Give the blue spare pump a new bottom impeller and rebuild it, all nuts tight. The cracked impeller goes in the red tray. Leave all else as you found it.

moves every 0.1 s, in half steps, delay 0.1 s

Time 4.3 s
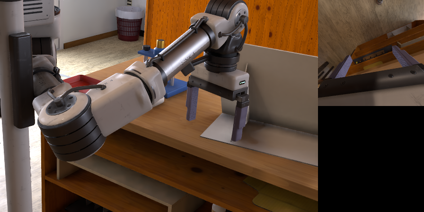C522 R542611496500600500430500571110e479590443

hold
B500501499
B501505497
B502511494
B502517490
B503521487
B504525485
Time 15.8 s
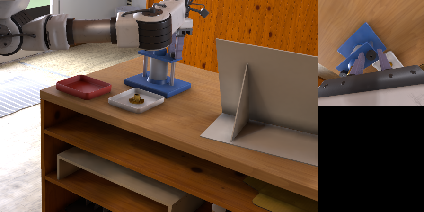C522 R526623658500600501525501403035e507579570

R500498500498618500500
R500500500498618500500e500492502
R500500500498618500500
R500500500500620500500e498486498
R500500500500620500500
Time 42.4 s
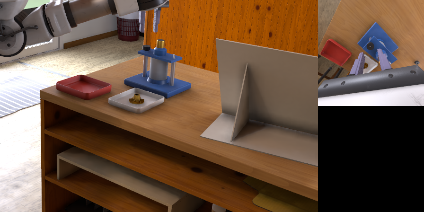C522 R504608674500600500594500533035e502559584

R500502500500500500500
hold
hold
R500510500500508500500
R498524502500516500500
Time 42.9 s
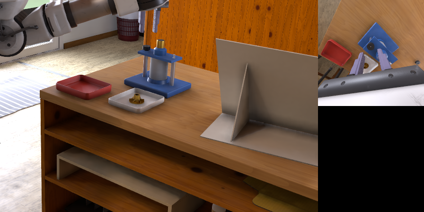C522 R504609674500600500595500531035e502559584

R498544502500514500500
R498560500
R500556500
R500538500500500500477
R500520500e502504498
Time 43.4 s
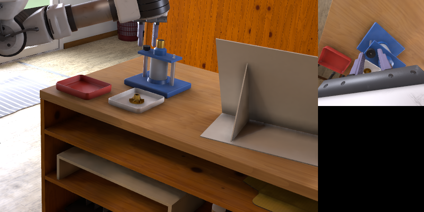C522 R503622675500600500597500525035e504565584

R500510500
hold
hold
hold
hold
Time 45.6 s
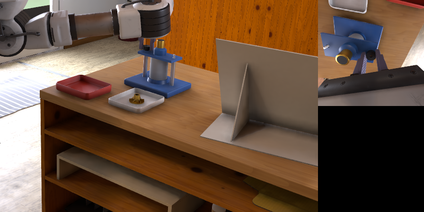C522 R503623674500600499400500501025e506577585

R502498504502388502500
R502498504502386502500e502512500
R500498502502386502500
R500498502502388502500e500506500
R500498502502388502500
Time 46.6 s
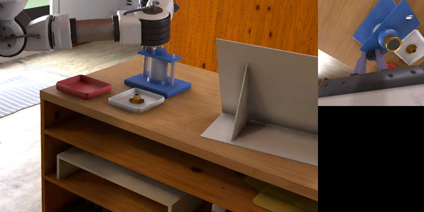C522 R503623674500600499551499414024e507581586

R500498500502388502500
R500498500502388502500e500504498
R500498500502396502510
R500498500502436502500
hold
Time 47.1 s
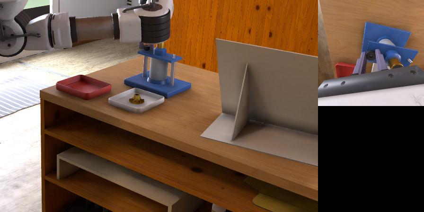C522 R503623675500600499599500488025e507580586

hold
hold
hold
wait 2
R500500500500550500500e500494498
R500500500500600500500
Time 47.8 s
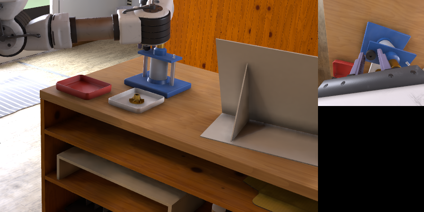C522 R503623675499600500599501484035e507580585

R500500500498616500500e498484498
R500502500498618500500
R500500500498618500500
R500498500500618500500e498484498
R500500500500618498500
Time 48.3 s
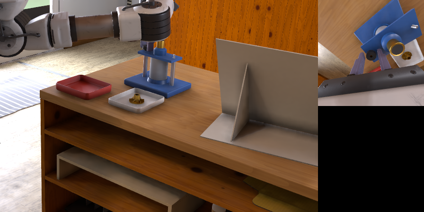C522 R503623675499600500531500405035e506577585

R500500500498618500500
R500500500498618500500e498484500
R500500500498620500500
R500500500500620500500e498482498
R500502500500618500500
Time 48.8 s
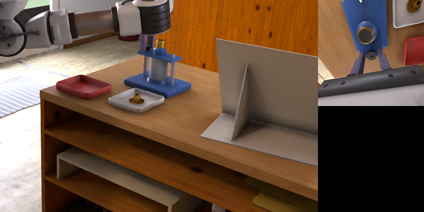C522 R503622675500600500427500431035e506573584

R500500500498618500500e496480498
R498500500498618500500
R500498500500618500500e496480498
R500500500500618500500
R500500500500618500500e494476500
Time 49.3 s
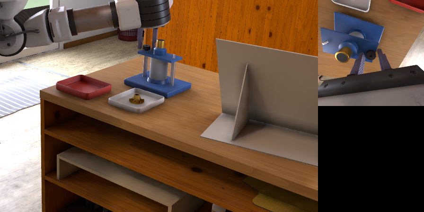C522 R504622675500600500406500535035e505568584

R500500500498618500500
R500498500498618500500e494478500
R500500500500618500500e492472500
R498500500500620500500
R500500500500612500478
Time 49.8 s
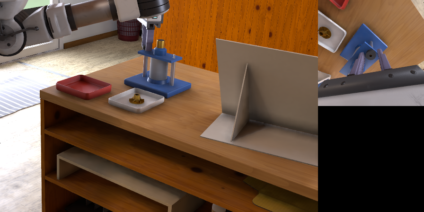C522 R504622675500600500479500598035e503562584

R500500500500568500500e494482500
R500500500500524500500
hold
hold
hold
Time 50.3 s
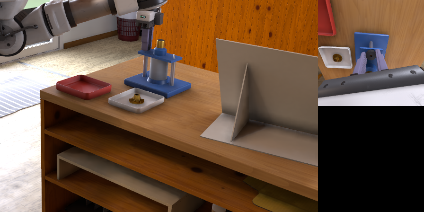C522 R503622674500600500532500595025e502559584

R500500502500492500490
R500500502500450500490
R500500502502404500500e508524498
R500500502502384500500
R500500502502382500500e508526500
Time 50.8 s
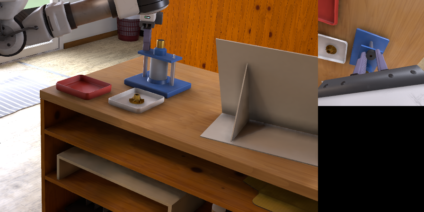C522 R503622674500600500485500599025e504563584

R500500502502380502500
R500500502502380502500e506522498
R500500502502380502500
R500500502502380502500e506524498
R500500502502380502500
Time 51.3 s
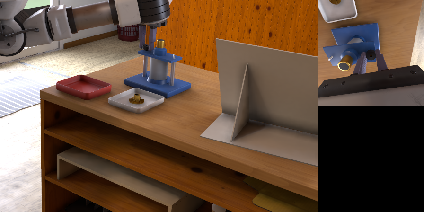C522 R503622674501600499405501530025e505569584

R500500502502380502500e504520498
R500500502502380502500
R502500502502382502500e504520500
R502500502502382502500e502512500
R502500502502380502500
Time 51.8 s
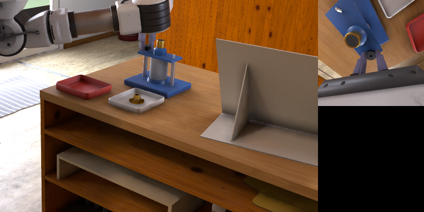C522 R503622674501600500431500428025e506574584

R502500502500380502500e502516502
R502500502500380502500
R502500502502380500500e502514502
R502500502502380500500
R502500502502382500500e502514500
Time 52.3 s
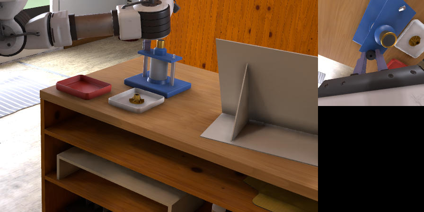C522 R503622674500600499535499407025e507578585

R502500502502382500500e500506500
R502500502502380502500
R502500502502388502510e502514500
R502500502502428502500
R502500502502472502500
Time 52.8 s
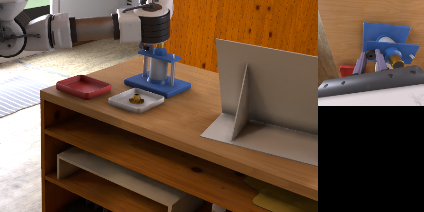C522 R503622674501600499599499484025e507580586

hold
hold
hold
hold
hold
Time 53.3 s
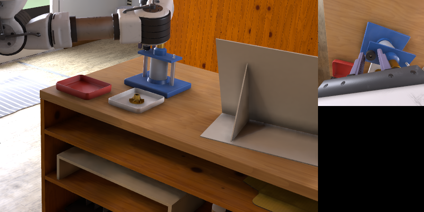C522 R504622675500600500599500490035e507581586

hold
R500500500500550500500e500496496
R500500500500600500500
R500500500500616500500e498484496
R500500500498618500500
R500498500498618500500
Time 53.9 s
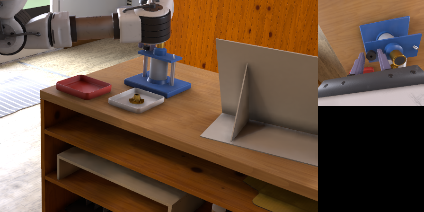C522 R504623675500600500570500428035e507578585

R500498500498618500500e498486498
R500500500498618500500
R500500500498620498500e498484498
R500502500500620500500
R500500500500618500500e498484496
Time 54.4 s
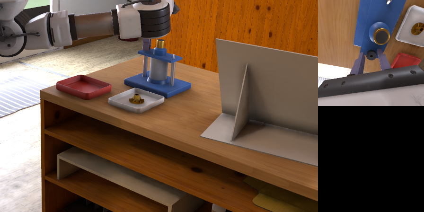C522 R504622675500600500465500406035e506575585

R500500500498618500500
R500500500498618500500e496480500
R498500500500618500500
R500498500500618500500e496480498
R500500500498618500500
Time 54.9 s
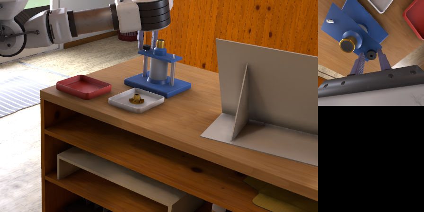C522 R503622675500600500402500479035e506571584

R500500500498618500500e496480500
R500500500500618500500
R500500500500618500500e494476498
R500500500500618500500
R500500500498620500500e494478500
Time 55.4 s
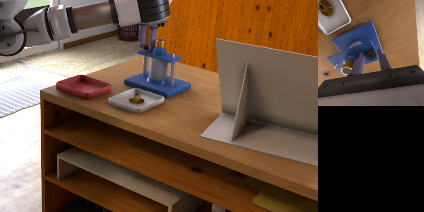C522 R504622675500600500447500585035e504565584

R498500498498620500500e492474500
R500500500500610500478
R500500500500568500500
R500500500500524500500
hold
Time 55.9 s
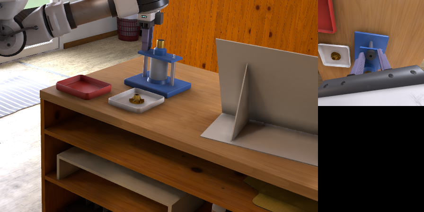C522 R503622675500600500531500595031e503561584

hold
hold
R500500502500492500490e498494500
R500500502500450500500e502504500
R500500502502406500500
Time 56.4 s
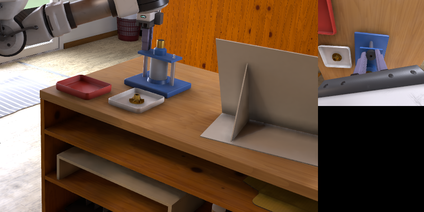C522 R503622674500600500524500597023e503561584

R500500502502384500500e508526498
R500500502502380502500
R500500502502380502500e506524500
R500500502502380500500
R500500502502380500500e506522500
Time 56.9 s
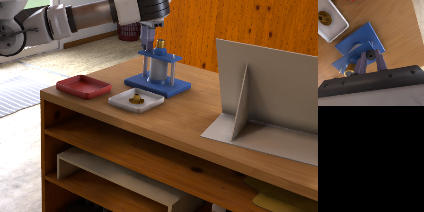C522 R503622674500600500426500568023e505567584

R500500502502380502500
R500498502502382502500e504518500
R500498502502382502500
R502498502502380502500e504520500
R502498502502380502500
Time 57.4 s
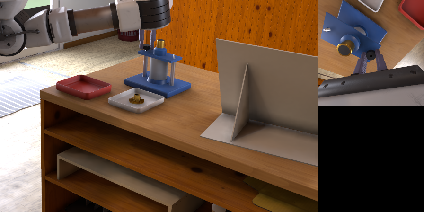C522 R503622674500600500407500463023e506573584

R502498502502382500500e502514502
R502498502502382500500
R502498502502380500500e502512502
R502498502502380500500
R502498502502382500500e502514500
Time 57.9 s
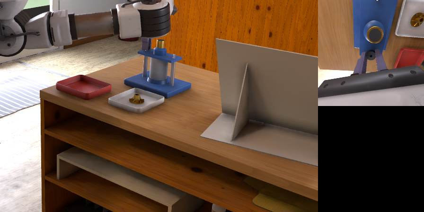C522 R503622674500600499482499402023e506576585

R502498502502382502500e500508500
R502498502502382502500
R502498502502380502500e502516500
R502498502504380502500e502510498
R502498502504390502512
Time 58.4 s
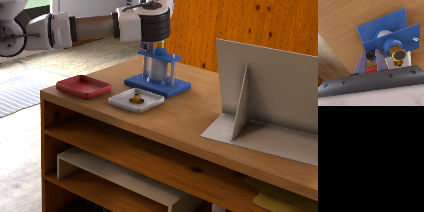C522 R503622674500600499587499450023e507580586

R502498502502432500500
hold
hold
hold
hold
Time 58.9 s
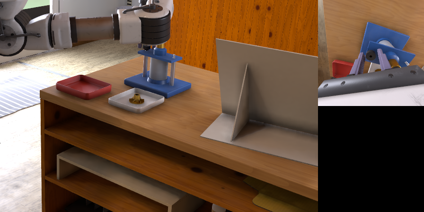C522 R504622675501600500599499489035e507581586

hold
R500500500500550502500e500494498
R500500500500600502500
R500500500498618500500e498486496
R500502500498618500500
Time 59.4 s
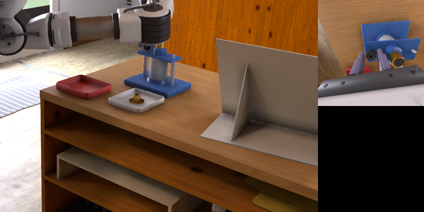C522 R503622675499600500576500435035e507579585

R500500500498618500500e498486496
R500498500500618500500
R500500498498618498500e498484496
R500502500498618500500
R500500500500618500500e498486498
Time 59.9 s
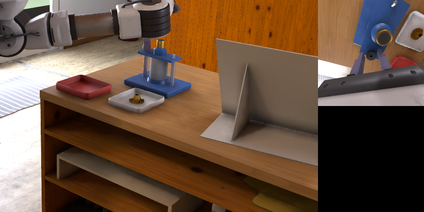C522 R504622674500600500486500401035e506576585

R500500500500618500500
R500498500498620500500e498484500
R500500500498620500500
R498500500498618500500e496480498
R498500500500618500500
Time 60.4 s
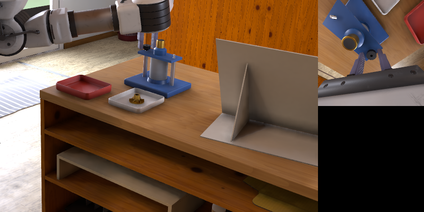C522 R503622675500600500402500480035e506572584

R500500500500618500500e496480498
R500500500500618500500
R500500500498618500500e496480500
R500502500498618500500e494476500
R500500500500618500500
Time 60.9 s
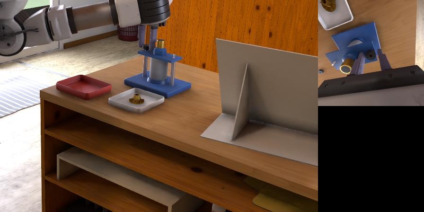C522 R503622675500600500439500579035e504566584

R500500500500618500500e494478498
R500500500500620500500
R500498500500610500477e492474500
R500500500500568500500
R500500500500524500500
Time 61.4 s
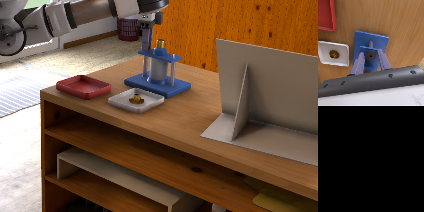C522 R504622675500600500528500596035e503561584

hold
hold
R500500500500500500500
hold
hold
R500500502500492500490
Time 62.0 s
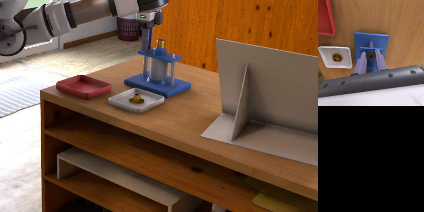C522 R503622674500600500532500595024e503560584

R500498502500450500500
R500498502502406500500e506518500
R500498502502386500500
R500498502502380500500e506522500
R500498502502380502500
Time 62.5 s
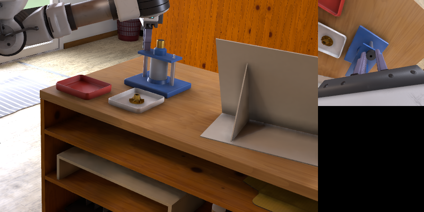C522 R503622674500600500475500597024e504564584

R500498502502380500500e506522500
R500498502502380500500
R500498502502382500500e504520500
R500498502502382502500
R500498502502380502500e504520500
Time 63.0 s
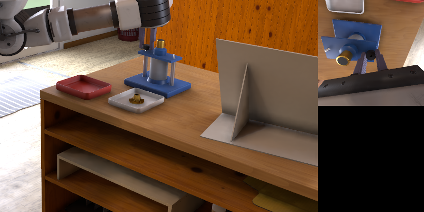C522 R503622674500600499402500519024e505570584

R502498502502382502500e502510500
R502498500502382500500
R502498500502382500500e504520500
R502498502502382502500e502512500
R502498502502382500500
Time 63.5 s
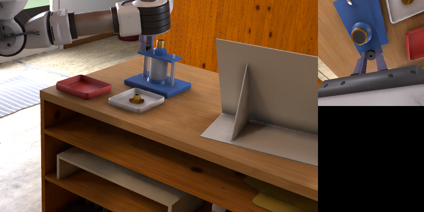C522 R503622674500600500449500414024e506575585

R502498502502380500500e502516502
R502498502502380500500
R502498502502382500500e500506500
R502498502502382500500
R502498502502382500500e502512500
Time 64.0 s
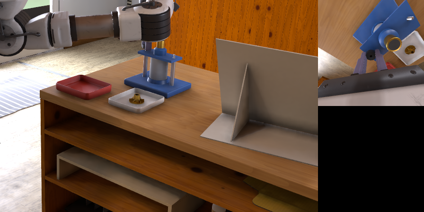C522 R503622674500600499556499417023e507579586

R502498502504382500500e502510498
R502498502504390500512
R502498502502430502500
R502498502502474502500
R502498502502494500500
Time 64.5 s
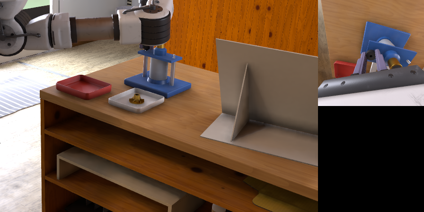C522 R503622674500600499599500489023e507581586

hold
hold
hold
hold
hold
R500500500500550500500e500492496
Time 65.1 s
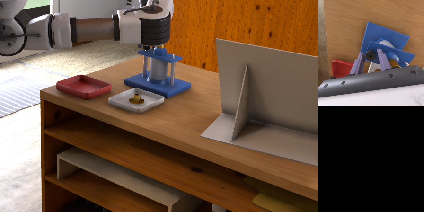C522 R504622675500600500599500490035e507581586

R500500500500600500500e498484496
R500500500500618500500
R500500500498618500500e498488498
R500498500498618500500
R500500500500618500500e500490498
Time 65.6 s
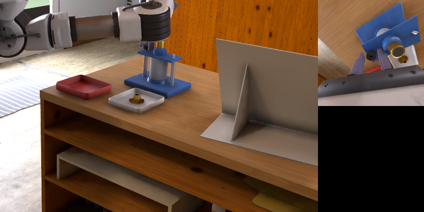C522 R504622675500600500542500409035e506578585

R500500500500618500500
R500500500498620500500e498486498
R500502500498620500500
R500500500500618500500e498484496
R500498500500618500500
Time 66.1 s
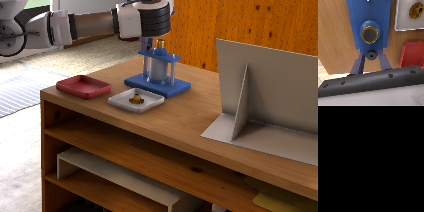C522 R504622675500600500445500416035e506576585

R500498500498618500500e496478498
R498502500498618500500
R498500500498618500500e496480498
R500500500500618500500
R500500500500618500500e496482498
